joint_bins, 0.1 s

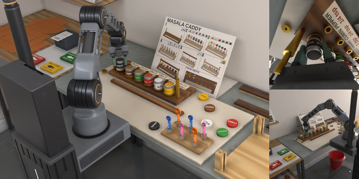R joints -33 39 90 0 51 -19, 490 276 96, 0 1 -100, 78 -63 0, 45. Torso joints 504. Base. Camera -668 -1101 1096, 56 62 -55, 70 -71 -9

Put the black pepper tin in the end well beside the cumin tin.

129 130 128 128 126 127 95 128 128 128 128
